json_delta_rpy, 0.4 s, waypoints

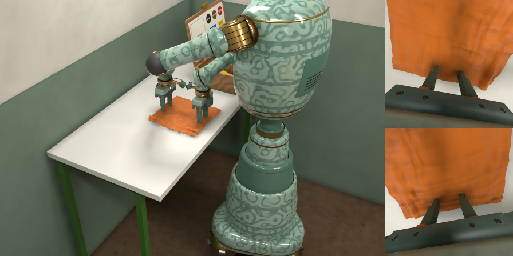R 259 166 22, -1 0 -100, 23 -97 0, 46. L 450 211 23, 0 -1 -100, -23 97 -1, 45. Base. Camera -809 1352 1075, 57 -59 -57, -72 -69 0

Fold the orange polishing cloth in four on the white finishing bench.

{"right": {"position": {"x": -0.5, "y": 0.0, "z": -10.1}}, "left": {"position": {"x": 0.2, "y": 0.4, "z": -9.1}}, "base": {"forward": 0.0, "left": 0.1, "turn_left": 0.0}}
